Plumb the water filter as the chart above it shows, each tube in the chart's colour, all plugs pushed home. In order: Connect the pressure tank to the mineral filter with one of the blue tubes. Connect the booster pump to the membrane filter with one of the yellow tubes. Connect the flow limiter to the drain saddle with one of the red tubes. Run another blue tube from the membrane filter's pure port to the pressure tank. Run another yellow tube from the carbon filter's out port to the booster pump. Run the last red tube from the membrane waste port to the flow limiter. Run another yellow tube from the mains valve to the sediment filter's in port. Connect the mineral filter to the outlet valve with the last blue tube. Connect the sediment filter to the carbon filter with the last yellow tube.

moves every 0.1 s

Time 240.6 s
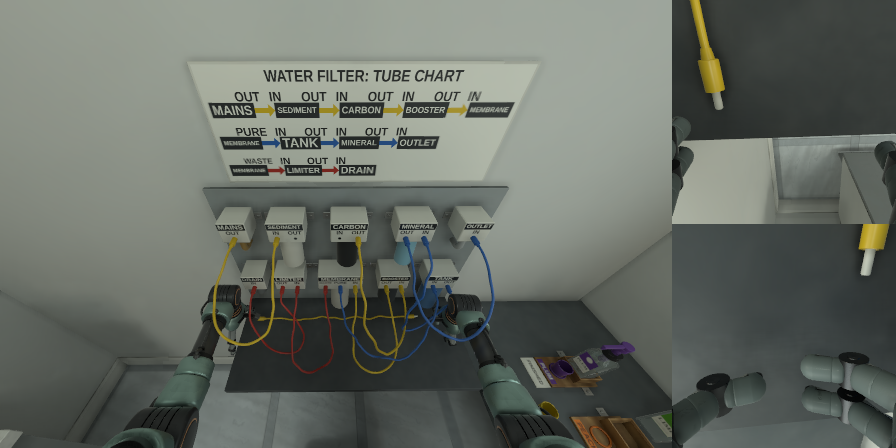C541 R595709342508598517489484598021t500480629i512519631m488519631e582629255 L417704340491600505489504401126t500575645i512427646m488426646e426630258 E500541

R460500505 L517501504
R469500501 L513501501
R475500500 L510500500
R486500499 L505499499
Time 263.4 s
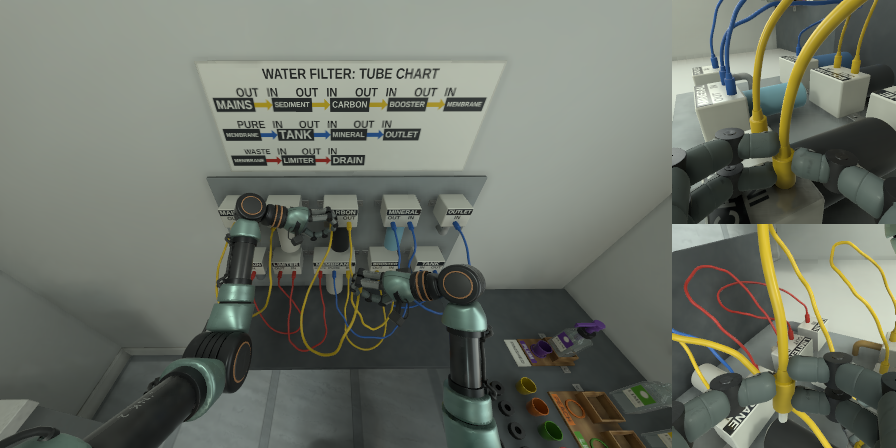C541 R513621327424557530442419508006t500487630i512510630m488511631e556635246 L499609370588543520455589509006t500513630i512490630m488489631e446616287 E500541

L499499501
L500499499
Lt500484488i500512493m500515491
Lt500497496i500500497m500502496
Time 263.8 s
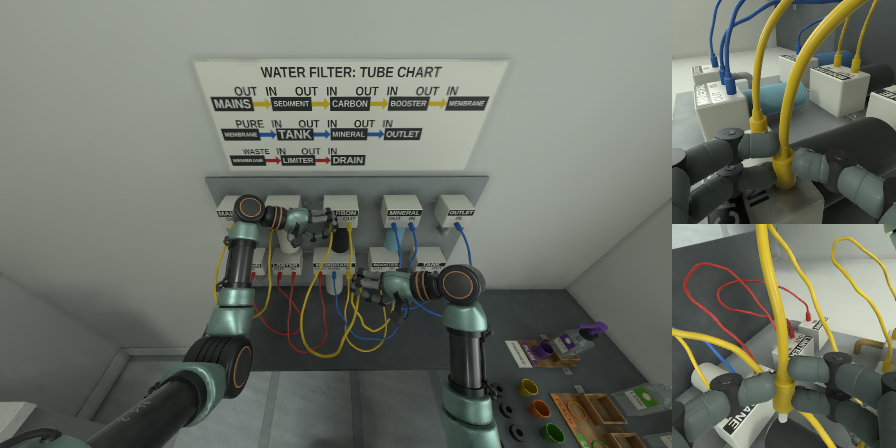C541 R513622326424557530442419508006t500487630i512510630m488511631e556635244 L499609368588543520455589509006t500513630i512490630m488489631e447617284 E500541

Lt500506500i500492500m500493499
Lt500508501i500491500m500492499
L499498499t500508501i500491501m500492500
Lt500504501i500496501m500496501
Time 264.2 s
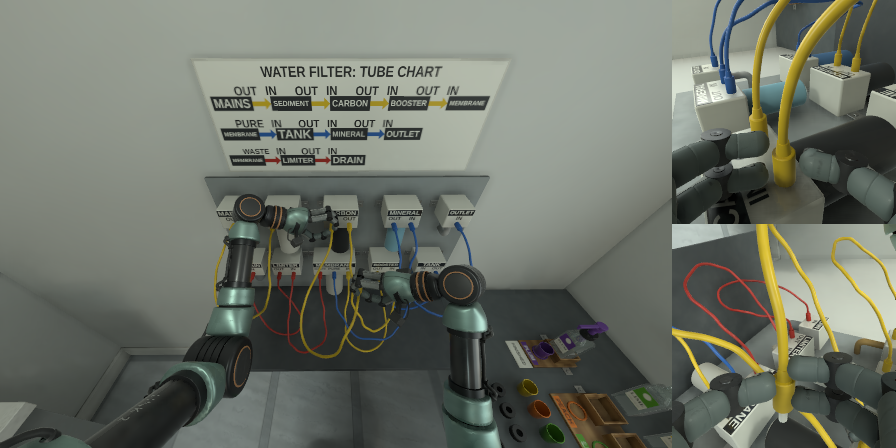C541 R513622325424557530442419508006t500487630i512510630m488511631e556635243 L499608368588543520455589509021t500520630i512482630m488482630e446617283 E500541

Lt500501500m500499501
R499498499 L500499497t500499500i500501500m500501500
R499493504500499500500 L496497490
R498486511501498501500 L491494482
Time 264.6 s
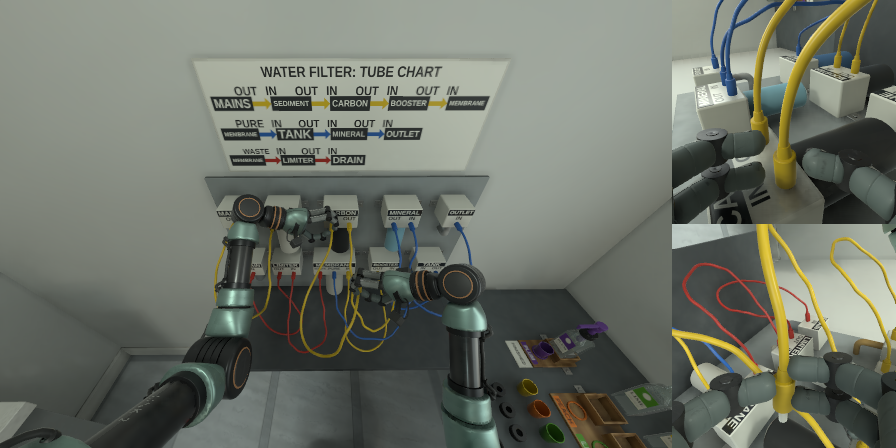C541 R513621326423557529442419508006t500487630i512510630m488511631e555634245 L498608366588543520455589509023t500520630i512481631m488481631e446618283 E500541

R495479520502496501500 L487491472
R491475528502494502500 L485488464
R488474533502494503500 L481487461
R487477534502495503500 L479489466499501499500
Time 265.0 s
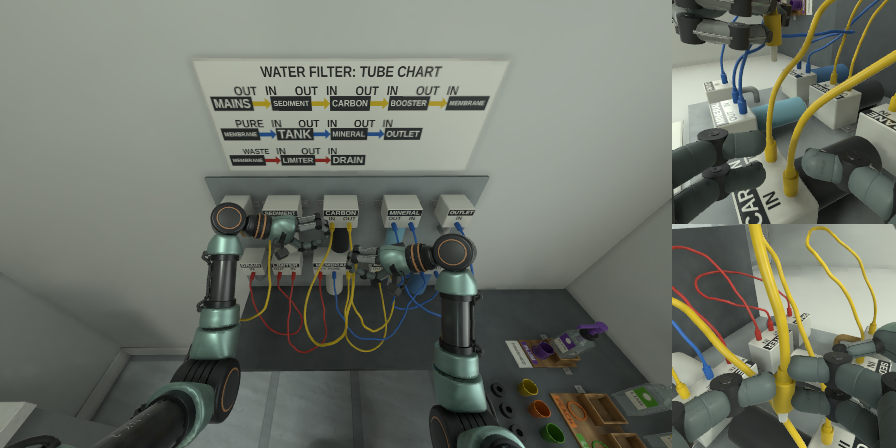C541 R510611337420554525445417502006t500487630i512510630m488511631e555630261 L492604353588543521455589509022t500520630i512481631m488481630e440623275 E500541

R486483531501496502500 L480492473
R487488524500497501500 L482494481499502499500
R493494512 L489496490
R499498503501500500500
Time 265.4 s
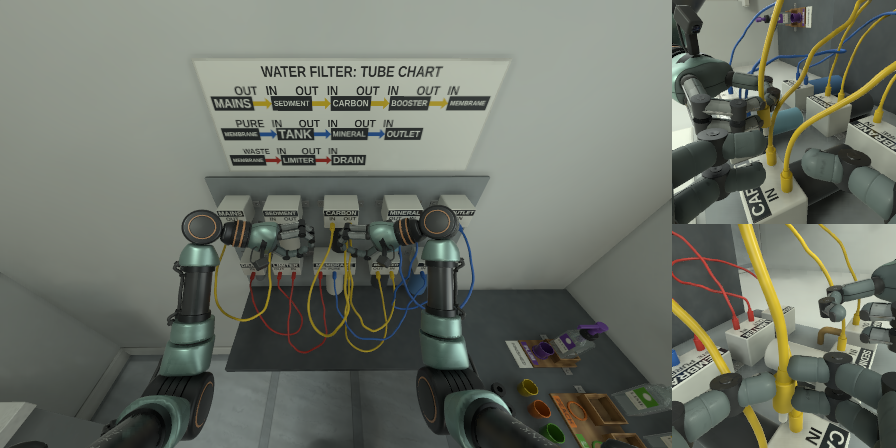C541 R505606348418553521446416499006t500487630i512510630m488511631e552624272 L485601345589542519456589509022t500520630i512481631m488481630e431625270 E500541

hold
R502499498
hold
hold
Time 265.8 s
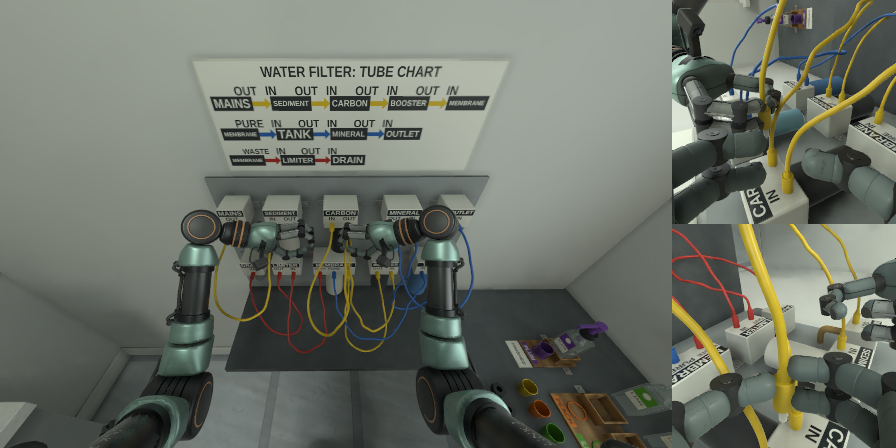C541 R505606348418552522446416498006t500487630i512510630m488511631e551624272 L485601345589542519456589509022t500520630i512481631m488481630e430625271 E500541

L499500500
hold
hold
hold
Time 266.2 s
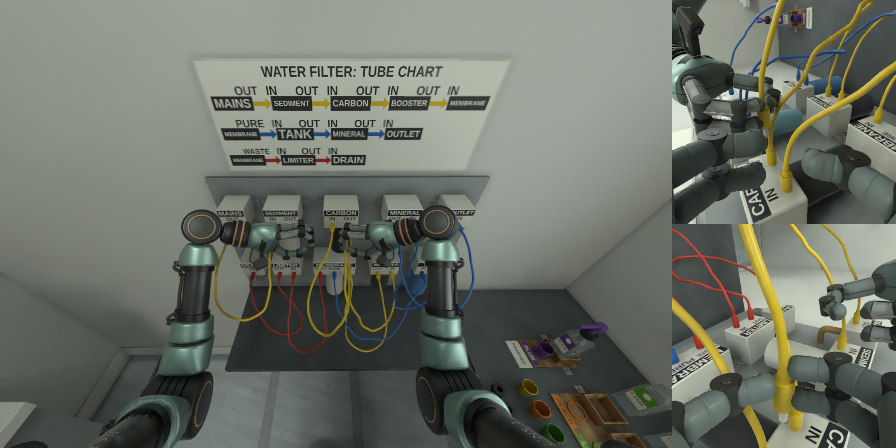C541 R505606348418552522446416498006t500487630i512510630m488511631e551624272 L485601345589542518456589509022t500520630i512481631m488481630e430625271 E500541

B498503500
B492514500
B485528500
B479540500
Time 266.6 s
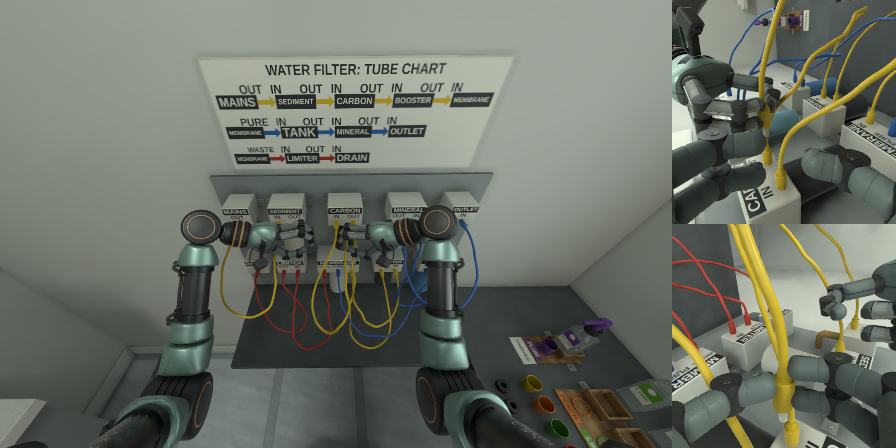C542 R504606347417552522447415498006t500487630i512510630m488511631e550624271 L484602344588543518455589508022t500520630i512481631m488481630e429625270 E500541

B475548500
B474549500
B477544500
B483532500
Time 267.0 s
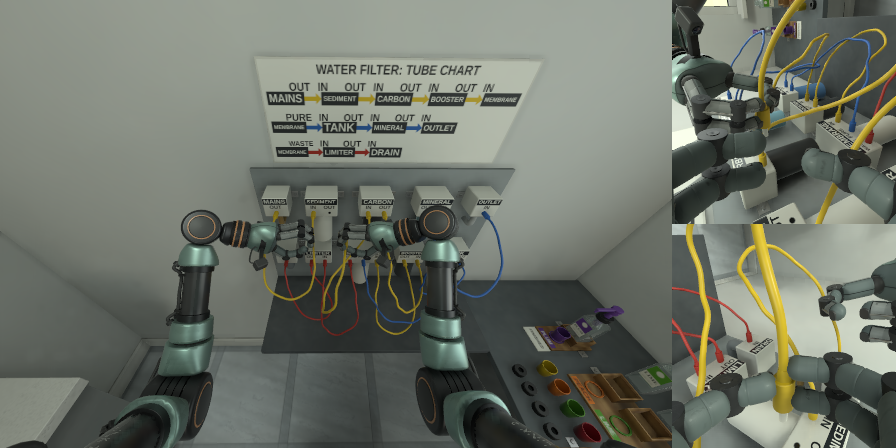C541 R506606348418553522445416498006t500487630i512510630m488511631e556624275 L486601345589541519456590509022t500520630i512481631m488481630e435625273 E500541

B491518500
hold
hold
hold
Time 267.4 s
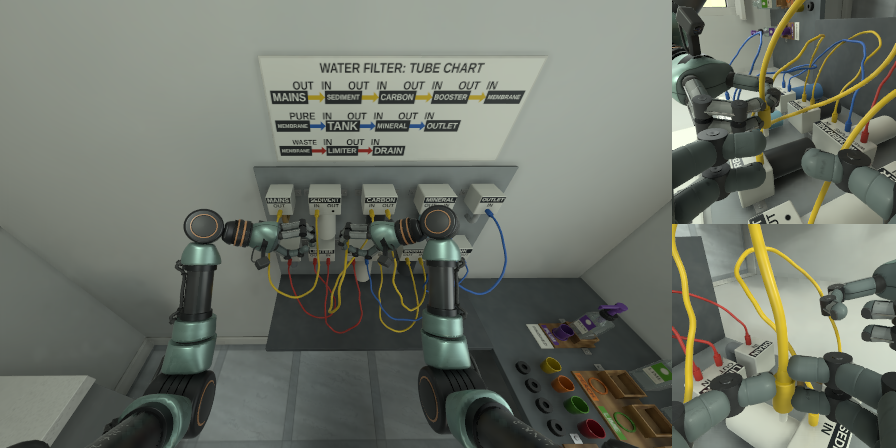C542 R506607348418552522446416499006t500487630i512510630m488511631e552624272 L485602345589542518456589509022t500520630i512481631m488481630e430625270 E500541

hold
hold
hold
hold
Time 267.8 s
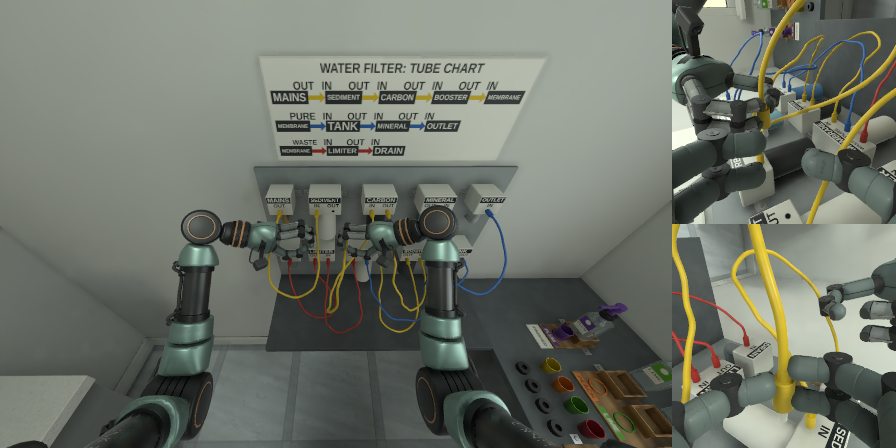C541 R505606348418552522446416498006t500487630i512510630m488511631e552624273 L485601345589542519456589509022t500520630i512481631m488481630e431625271 E500541

hold
hold
hold
hold
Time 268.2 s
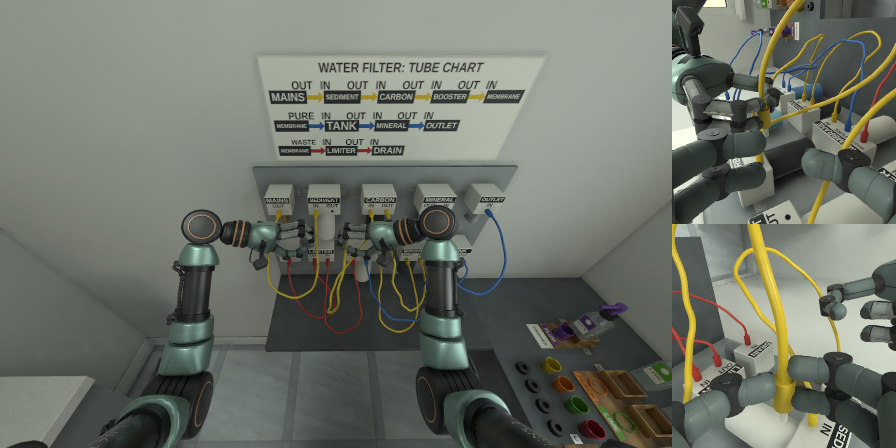C542 R505606348418552522446416498006t500487630i512510630m488511631e551624272 L485602345589542519456589509022t500520630i512481631m488481630e430625270 E500541

hold
hold
hold
hold
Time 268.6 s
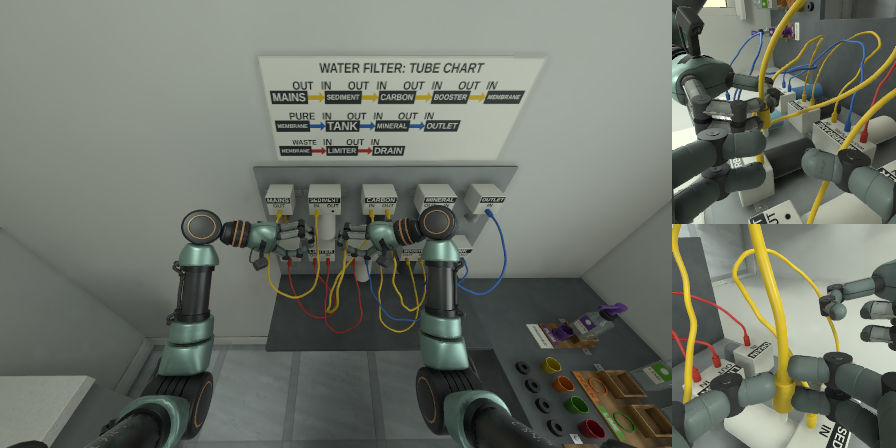C541 R505606348418552522446416498006t500487630i512510630m488511631e552624272 L485601345589542519456589509022t500520630i512481631m488481630e430625271 E500541

hold
R496497508500499501500 L495499496
R491494517501498501500 L488500493
R485490524501496501500 L480501490
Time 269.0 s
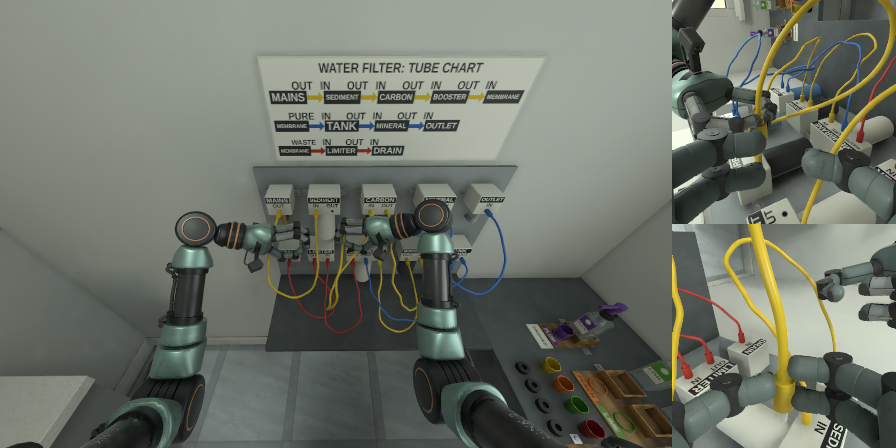C541 R503605353417551520447415497006t500487630i512510630m488511631e550622275 L481602343589542519456589509022t500520630i512481631m488481630e426625269 E500541

R482487529502496502500 L474501489
R486489533502497502500 L472502488
R493494536501498501500 L473502488
R499504531t500518487i500486491m500483489 L477501489
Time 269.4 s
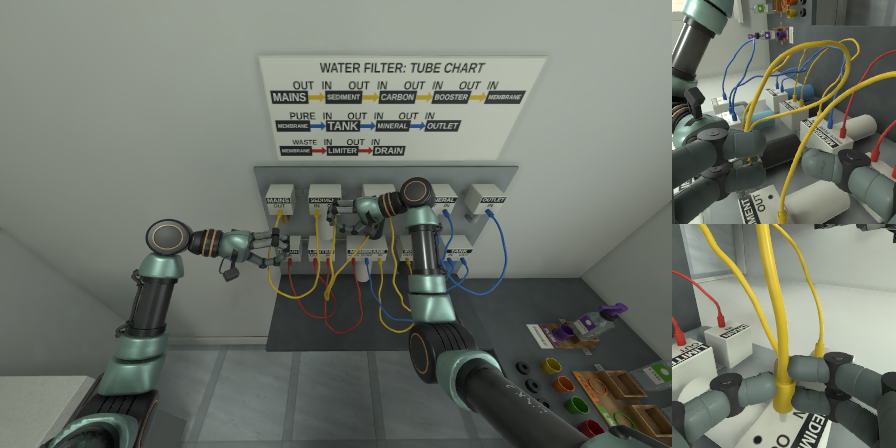C541 R498602368415549517449414493006t500487630i512510630m488511631e550612287 L470603339589542519456589509022t500520630i512481631m488481630e411623263 E500541

R501512523t500520485i500484490m500481488 L481500491
R502515514 L486500492
R501514506t500518488i500486492m500483490 L490499493
R501509501t500517488i500487492 L495499496
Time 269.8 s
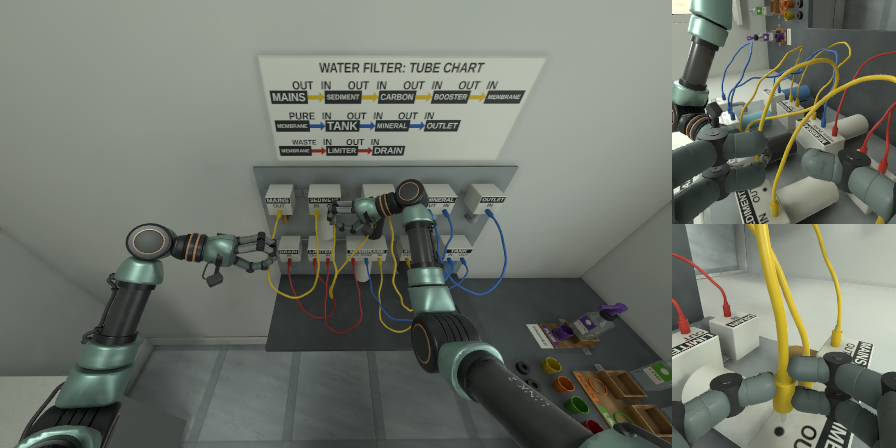C541 R498608374415549517449414493006t500487630i512510631m488511631e551609290 L464603336589542519456589509022t500520630i512481631m488481630e399619258 E500541

L499499498
hold
hold
hold
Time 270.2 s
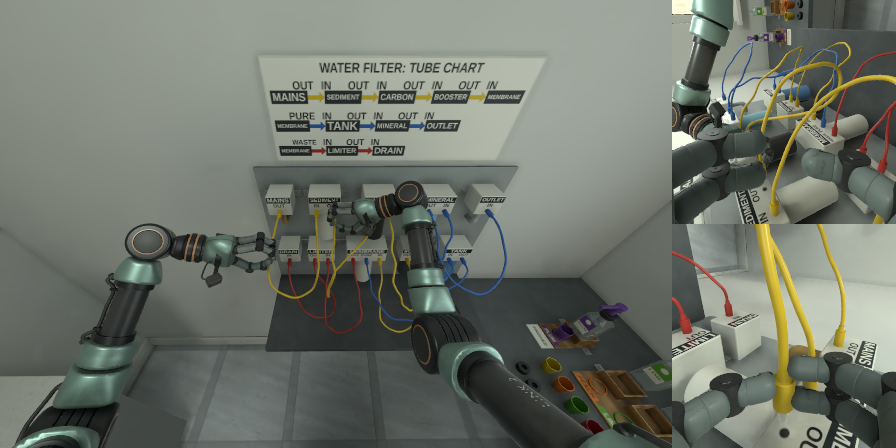C541 R498609374415549517449414493006t500487630i512510631m488511631e551610290 L464603336589542519456589509022t500520630i512481631m488481630e399619258 E500541

hold
R501498498 L501499498
hold
hold
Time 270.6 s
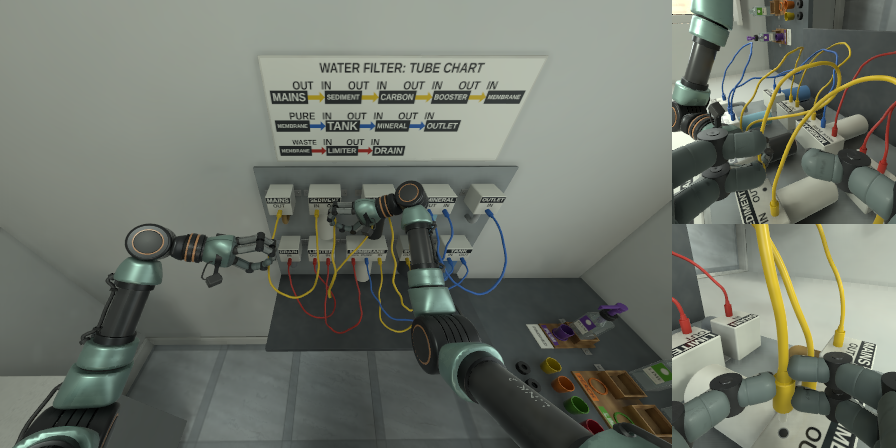C541 R498608374415549517449414493006t500487630i512510631m488511631e551610290 L464603336589542519456589509022t500520630i512481631m488481630e399619258 E500541

hold
R501498504501500500500
R501498509502500500500
R501498509502500500500
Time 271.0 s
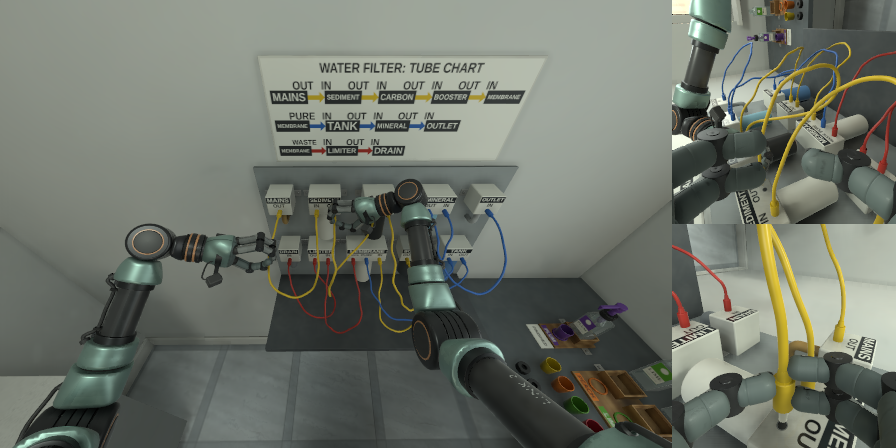C541 R498608377415549518449414491006t500487630i512510631m488511631e551608291 L464603336589542519456589509022t500520630i512481631m488481630e399619258 E500541

R500499507
R499500505
R498500503
R499500503
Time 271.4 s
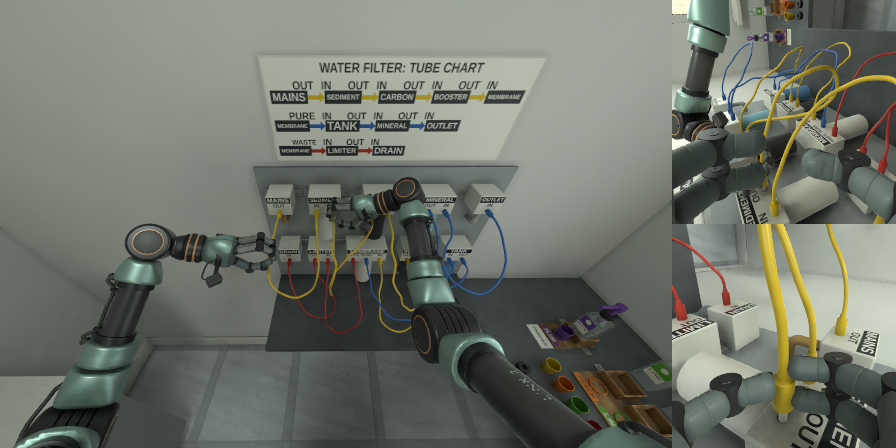C541 R497609379415549518449415491006t500487630i512510631m488511631e551606293 L464603336589542519456589509022t500520630i512481631m488481630e399619258 E500541

R500499503
R501498505
R501498506t500518487i500486491
R501498506t500520486i500484490m500481489
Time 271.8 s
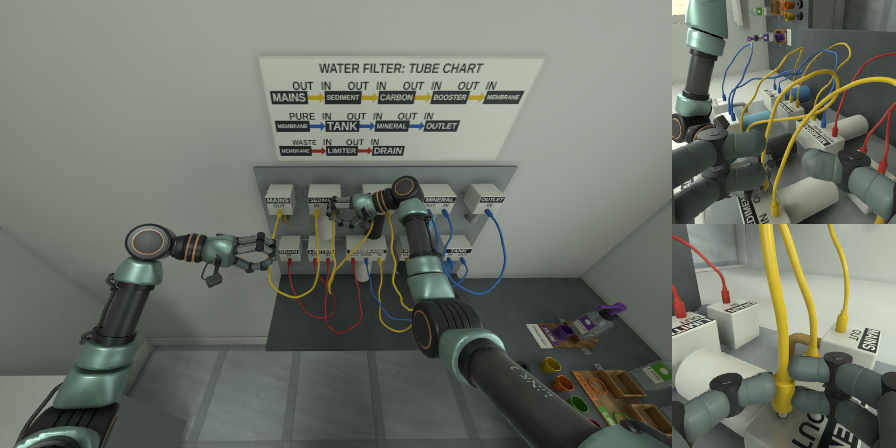C541 R497609381415549518449414491006t500487630i512510631m488511631e551604295 L464603337589542519456589509022t500520630i512481631m488481630e399619258 E500541

Rt500522484i500483489m500479487
R501499503t500523482i500482488m500479486
hold
hold
hold
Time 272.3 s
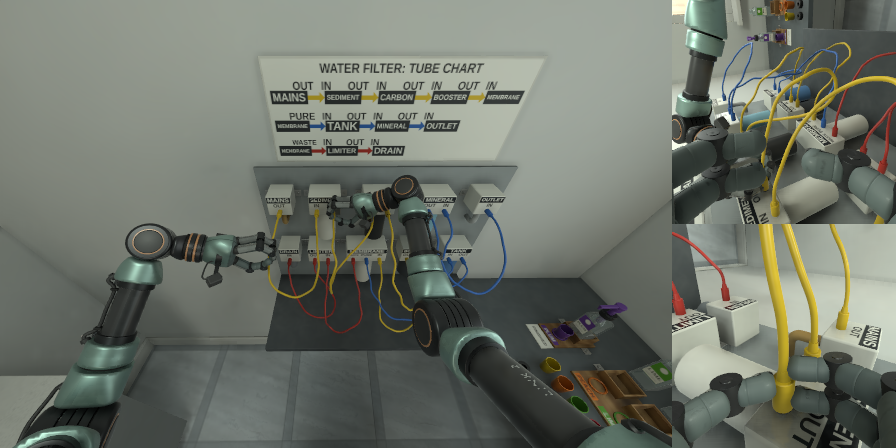C541 R497609382415549518449414491006t500487630i512510630m488511632e551604295 L464603337589542519456589509022t500520630i512481631m488481630e399619258 E500541

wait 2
R501498503
R501498505
R501498509
R501498513
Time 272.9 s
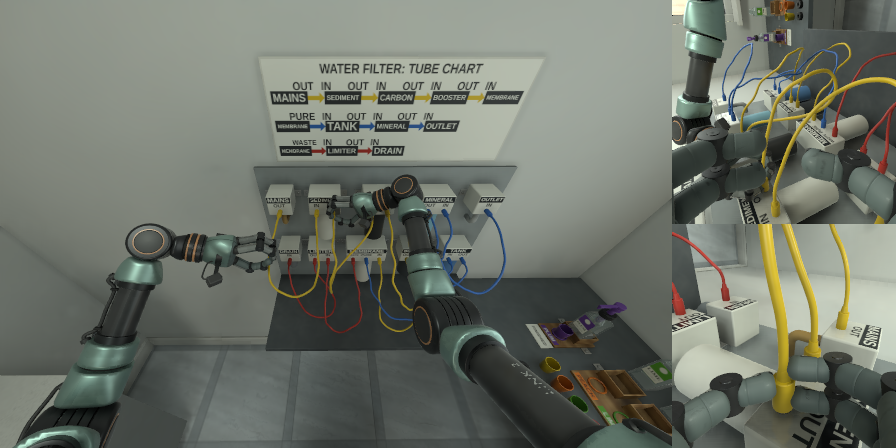C541 R497609383415549517449414491006t500487630i512510630m488511631e551603297 L464603337589542519456589509022t500520630i512481631m488481630e399619259 E500541

R502498515
R502499516
hold
hold
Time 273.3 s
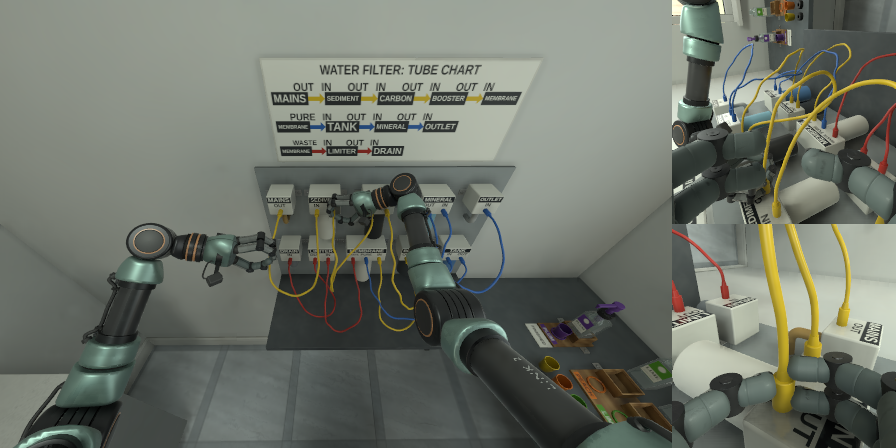C541 R497609386415549517449414491006t500487630i512510630m488511631e552600300 L464603338589542519456589509022t500520630i512481631m488481630e399619261 E500541

hold
hold
hold
R502498508
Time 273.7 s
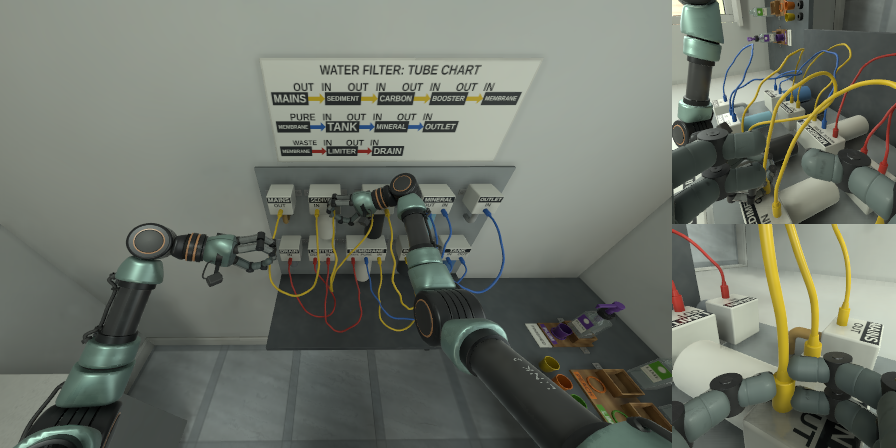C541 R497609386415549517449414491006t500487630i512510630m488511631e552600300 L464603337589542519456589509022t500520630i512481631m488481630e399619261 E500541

R501498503
R501499501
R501499499
Rt500516488i500488492m500485490
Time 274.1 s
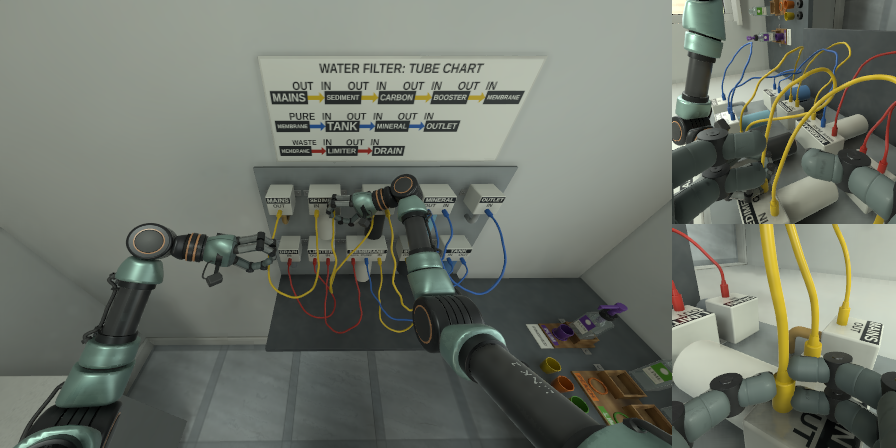C541 R497609383415549518449414491006t500487630i512510630m488511631e551602296 L464603337589542519456589509022t500520630i512481631m488481630e399619259 E500541

Rt500503496i500500497m500498496
Rt500494499i500508500m500507499
Rt500492500i500509500m500508499
Rt500492501i500509501m500508500
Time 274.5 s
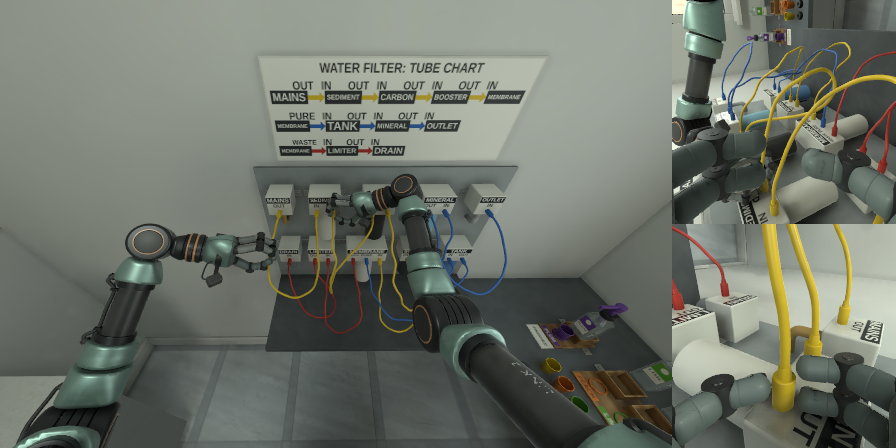C541 R497609383415549518449415491018t500481629i512517630m488517630e551602296 L464603336589542519456589509022t500520630i512481631m488481630e399619258 E500541

Rt500496501i500504501m500504501
Rt500499500
R502498496t500501500i500499500 L501499497
R504496491m500499500 L502501496500500501500
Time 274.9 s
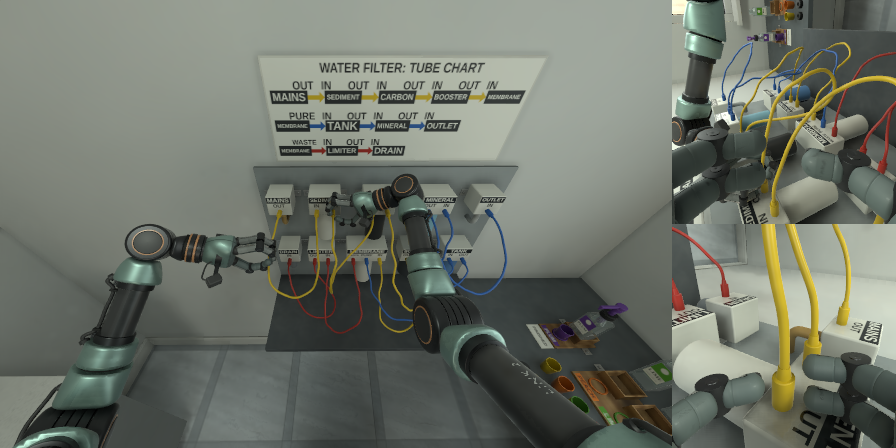C541 R497608383415549518449415491023t500479629i512519631m488520631e552603296 L464603336589542519456589509022t500520630i512481631m488481630e399619257 E500541

R508494484 L502503494500501501500
R512491475 L503506490501501501500
R515489466 L504509487501501502500
R518492458 L505511484500501502500
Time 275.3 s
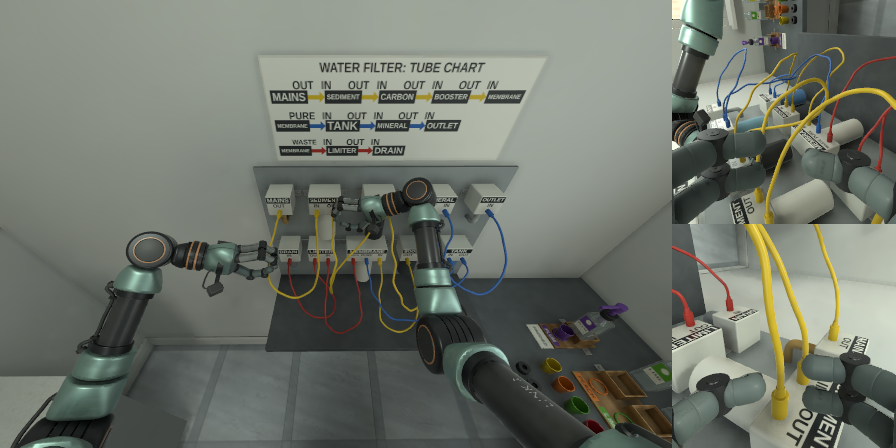C542 R503605371415549519449415491022t500480629i512519631m488519631e553610290 L465607332588544518454588510022t500520630i512481631m488481630e398620254 E500541

R520497454 L505512483500501502500
R521504454500499500500 L505512485501501502500
R522510454 L505511486
R523514454 L505511486
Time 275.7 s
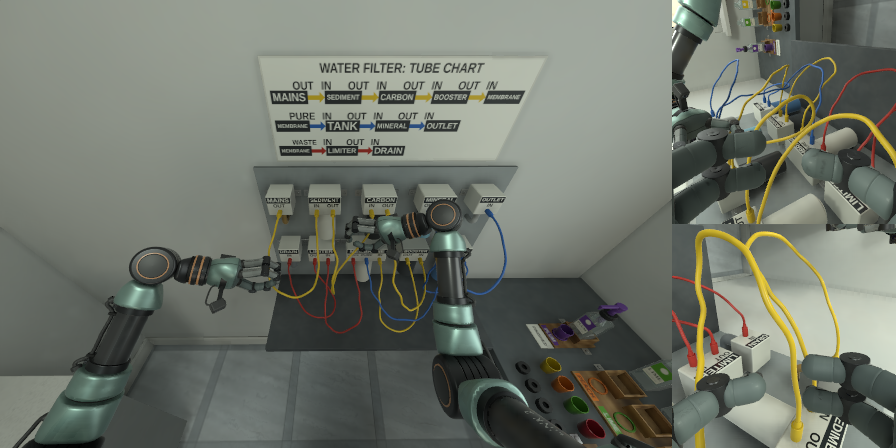C541 R511608352415549519448415491022t500480629i512519631m488519631e560622277 L467613326587546517452587511022t500520630i512481631m488481630e398621248 E500541

R523515455 L504511486500501501500
R524516455500498500500 L504511486
R523516456 L504510486
R522516457 L504510486500500502500
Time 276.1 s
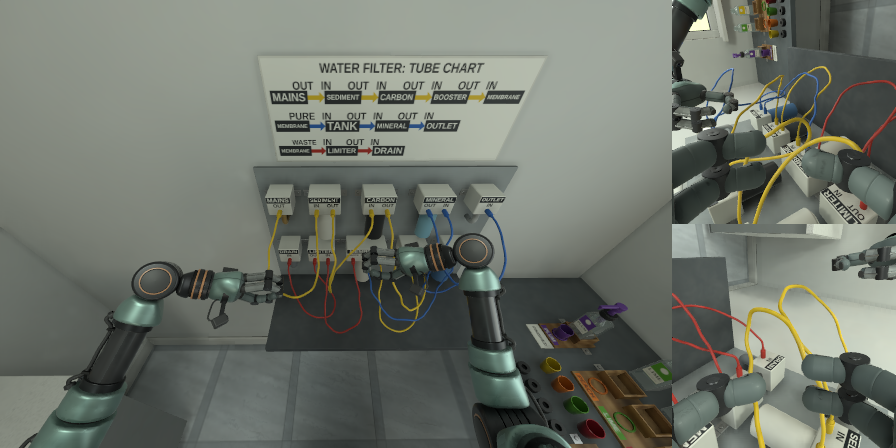C541 R521615333415550518448415490022t500480629i512519631m488519631e574629259 L468618321587547516451587511022t500520630i512481631m488481630e397622242 E500541

R522515459 L503510487501501502500
R520514463501498500500 L503509488
R517513469 L503508490500501501500
R512510476501498500500 L502506492500501502500
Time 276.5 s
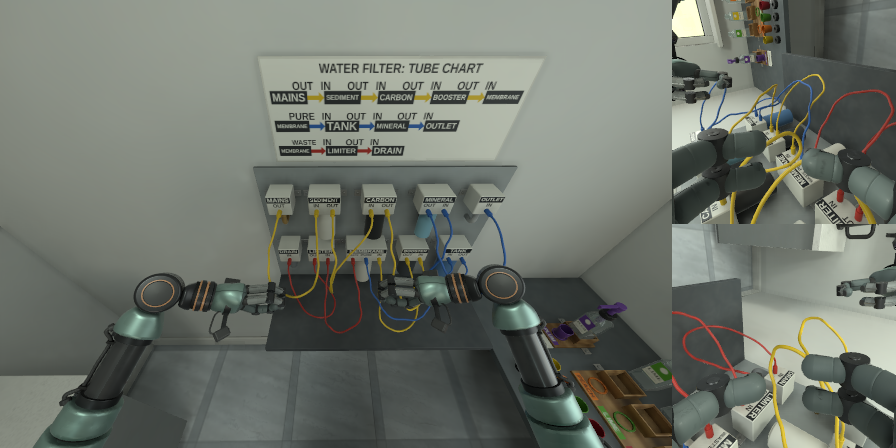C541 R529621319415550517448415488022t500480629i512519631m488519631e593628242 L469622317586548516450585513022t500520630i512481631m488481630e397623237 E500541

R509508483 L501504494
R505504491 L500502496
L500501498
hold
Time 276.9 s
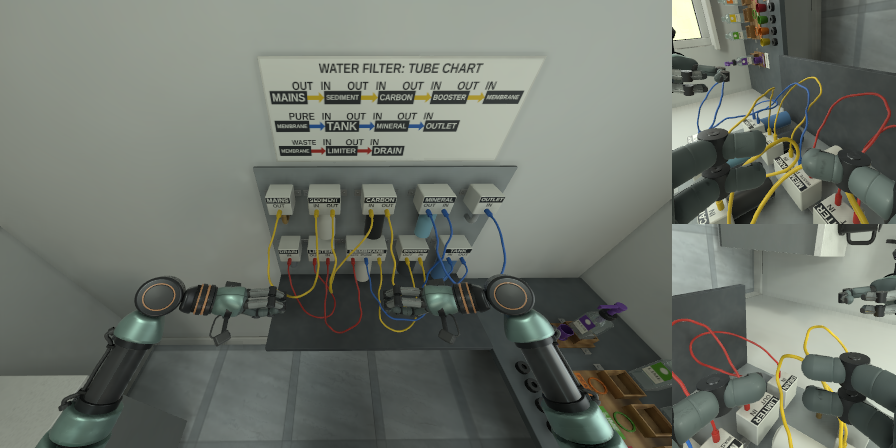C541 R530622316415550516448415487022t500480629i512519631m488519631e601624236 L469623316586549515449585513022t500520630i512481631m488481630e397623236 E500541

R500500499
hold
hold
hold
R500500499
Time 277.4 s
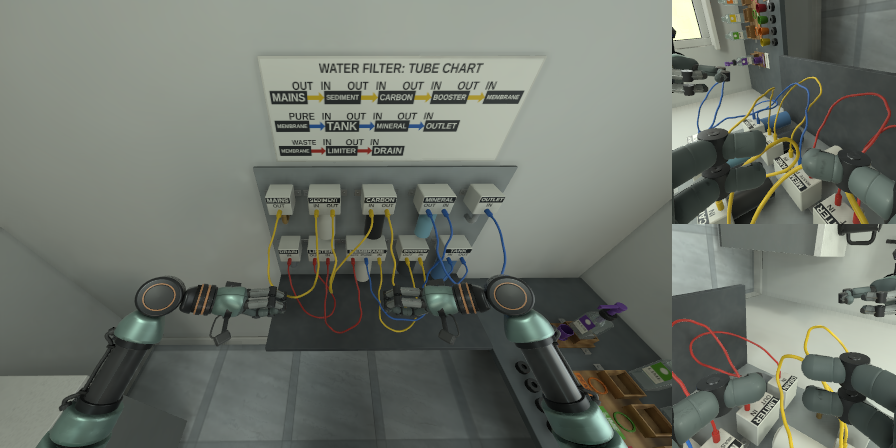C541 R530623316415549516448415487022t500480629i512519631m488519631e601624236 L469623315586549515449585513022t500520630i512481631m488481630e397623236 E500541

hold
hold
hold
hold
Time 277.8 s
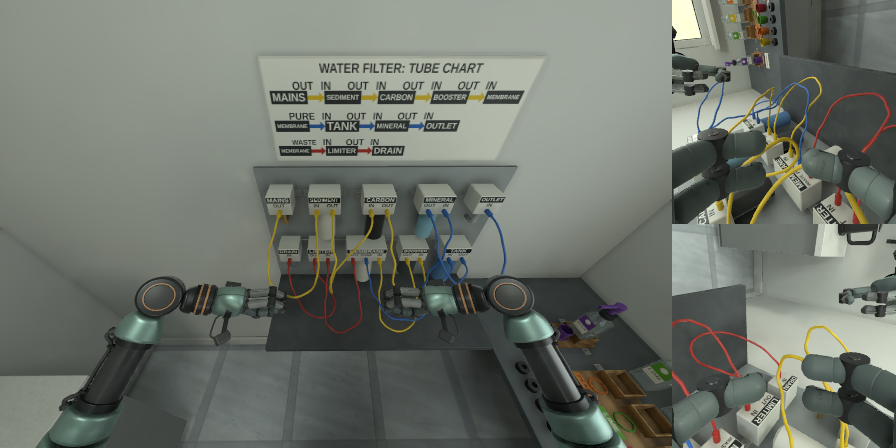C541 R530623316415550516448415487022t500480629i512519631m488519631e600625236 L470623315586549515449585513022t500520630i512481631m488481630e397623236 E500541

hold
hold
hold
hold
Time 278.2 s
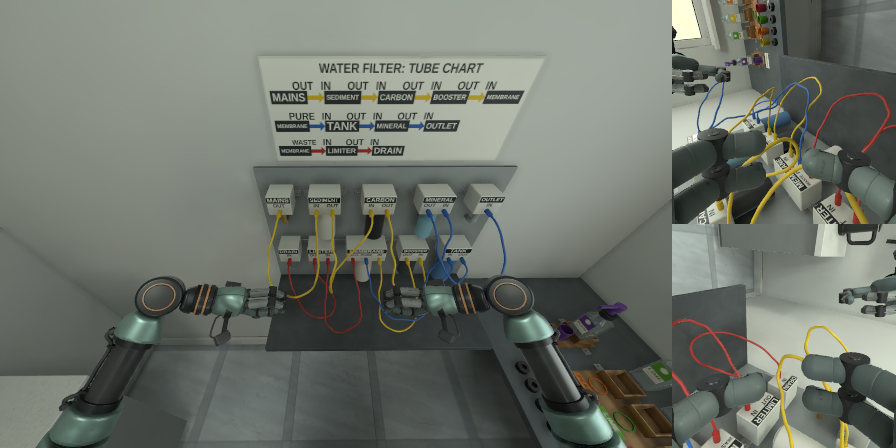C541 R530623316415550516448415487022t500480629i512519631m488519631e600625236 L470623316586549515449585513022t500520630i512481631m488481630e397623236 E500541

done
